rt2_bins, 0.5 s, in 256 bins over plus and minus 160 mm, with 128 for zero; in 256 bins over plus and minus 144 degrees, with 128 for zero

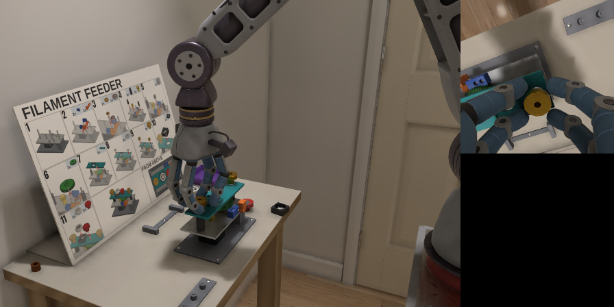R 762 140 114, 0 0 -100, 32 95 0, 18, tips 18 -17 147, 18 17 147, -18 17 147, -18 -17 147. Base. Camera 396 762 495, 41 -83 -37, -90 -44 -1

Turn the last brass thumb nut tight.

0 128 128 128 128 128 184 218 128 128 128 128 128 128 128 128 128 128 128 128 128 128 128
